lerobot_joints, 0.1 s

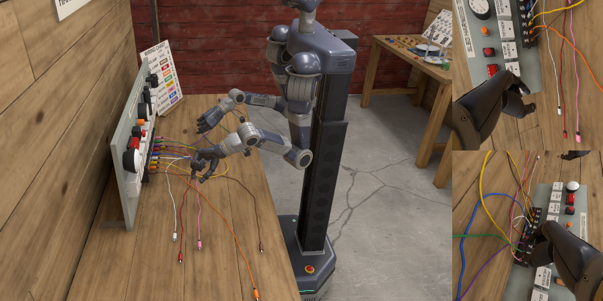R joints -27 -11 9 117 10 -48 -72, 459 -95 925, 73 -26 -64, 33 94 0, 7, tips 15 31 124, 15 62 125, 6 44 74, -10 40 66, -22 39 60. L joints 64 0 -36 121 21 -66 -85, 462 359 978, 48 58 -65, -77 64 1, 12, tips 15 -27 125, 15 -66 125, 6 -44 75, -10 -40 66, -21 -40 59. Torso joints 636. Base. Camera 424 1415 1733, -5 -85 -52, -100 6 0
{"right_j1.pos": -26.6, "right_j2.pos": -10.6, "right_j3.pos": 9.1, "right_j4.pos": 117.1, "right_j5.pos": 9.7, "right_j6.pos": -47.7, "right_j7.pos": -72.4, "right_grip.pos": 7, "right_thumb_x.pos": 14.5, "right_thumb_y.pos": 31.2, "right_thumb_z.pos": 124.5, "right_index_x.pos": 15.3, "right_index_y.pos": 62.0, "right_index_z.pos": 125.3, "right_middle_x.pos": 6.3, "right_middle_y.pos": 43.5, "right_middle_z.pos": 74.3, "right_ring_x.pos": -10.2, "right_ring_y.pos": 40.0, "right_ring_z.pos": 66.3, "right_little_x.pos": -21.7, "right_little_y.pos": 39.4, "right_little_z.pos": 59.9, "left_j1.pos": 64.5, "left_j2.pos": -0.1, "left_j3.pos": -36.1, "left_j4.pos": 120.6, "left_j5.pos": 21.3, "left_j6.pos": -65.9, "left_j7.pos": -84.5, "left_grip.pos": 13, "left_thumb_x.pos": 14.8, "left_thumb_y.pos": -27.4, "left_thumb_z.pos": 124.6, "left_index_x.pos": 15.1, "left_index_y.pos": -65.8, "left_index_z.pos": 125.5, "left_middle_x.pos": 6.3, "left_middle_y.pos": -43.9, "left_middle_z.pos": 74.5, "left_ring_x.pos": -9.7, "left_ring_y.pos": -40.1, "left_ring_z.pos": 65.8, "left_little_x.pos": -21.0, "left_little_y.pos": -39.5, "left_little_z.pos": 59.1, "t1.pos": 635.8, "forward.pos": 0.0, "left.pos": 0.0, "turn_left.pos": 0.0}

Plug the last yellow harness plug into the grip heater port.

{"right_j1.pos": -28.3, "right_j2.pos": -9.0, "right_j3.pos": 8.5, "right_j4.pos": 113.4, "right_j5.pos": 13.0, "right_j6.pos": -46.2, "right_j7.pos": -76.7, "right_grip.pos": 7, "right_thumb_x.pos": 14.5, "right_thumb_y.pos": 31.0, "right_thumb_z.pos": 124.5, "right_index_x.pos": 14.9, "right_index_y.pos": 62.4, "right_index_z.pos": 125.4, "right_middle_x.pos": 6.2, "right_middle_y.pos": 43.4, "right_middle_z.pos": 74.7, "right_ring_x.pos": -10.2, "right_ring_y.pos": 40.0, "right_ring_z.pos": 66.4, "right_little_x.pos": -21.5, "right_little_y.pos": 39.4, "right_little_z.pos": 59.9, "left_j1.pos": 67.9, "left_j2.pos": 0.8, "left_j3.pos": -31.3, "left_j4.pos": 119.0, "left_j5.pos": 23.7, "left_j6.pos": -65.4, "left_j7.pos": -86.8, "left_grip.pos": 13, "left_thumb_x.pos": 14.5, "left_thumb_y.pos": -27.5, "left_thumb_z.pos": 124.9, "left_index_x.pos": 14.6, "left_index_y.pos": -65.9, "left_index_z.pos": 125.5, "left_middle_x.pos": 6.2, "left_middle_y.pos": -43.7, "left_middle_z.pos": 74.5, "left_ring_x.pos": -9.8, "left_ring_y.pos": -40.0, "left_ring_z.pos": 65.4, "left_little_x.pos": -20.8, "left_little_y.pos": -39.6, "left_little_z.pos": 58.7, "t1.pos": 635.8, "forward.pos": 0.0, "left.pos": 0.2, "turn_left.pos": 0.0}
